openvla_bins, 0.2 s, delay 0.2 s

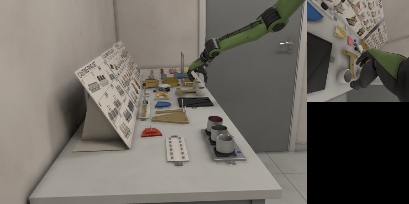R 242 -120 1470, 28 73 63, -82 -16 55, 58, tips 15 10 124, 24 83 125, 6 84 125, -10 40 66. Base. Camera 406, -4 -96 -28

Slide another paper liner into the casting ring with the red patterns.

128 128 128 128 128 128 155 128 128 128 128 128 128 128 128 128 128 128 128 128 128 128
